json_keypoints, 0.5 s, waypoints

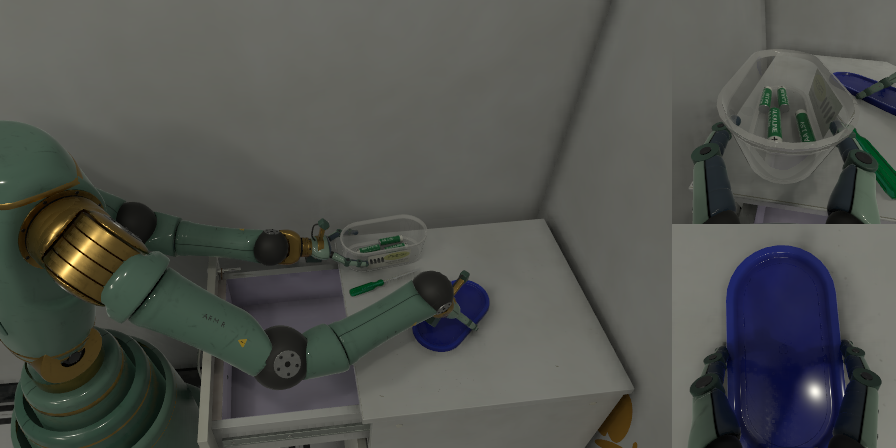R 496 -468 652, 53 -2 -85, -4 -100 0, 83, tips 0 -49 96, 0 48 96. L 496 -252 678, 77 -60 -23, -62 -79 0, 72, tips 0 43 97, 0 -40 98. Camera -87 -693 1481, 53 46 -71, 64 -77 -1
{"right": {"points": [432.8, -465.1, 754.0, 498.1, -416.1, 652.0, 493.6, -519.2, 651.9], "thumb": [0.0, -48.9, 95.9], "index": [0.0, 47.7, 96.3]}, "left": {"points": [403.9, -180.1, 705.0, 467.5, -288.4, 678.0, 524.2, -216.2, 677.9], "thumb": [0.0, 42.8, 97.2], "index": [0.0, -39.9, 97.9]}}

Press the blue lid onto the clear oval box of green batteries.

{"right": {"points": [433.8, -463.0, 764.0, 498.6, -420.9, 662.0, 494.8, -510.0, 661.7], "thumb": [0.0, -22.0, 100.1], "index": [0.0, 4.1, 93.5]}, "left": {"points": [404.0, -180.3, 705.0, 472.2, -282.8, 678.0, 519.7, -222.3, 677.9], "thumb": [0.0, 15.9, 96.7], "index": [0.0, -2.1, 91.7]}}
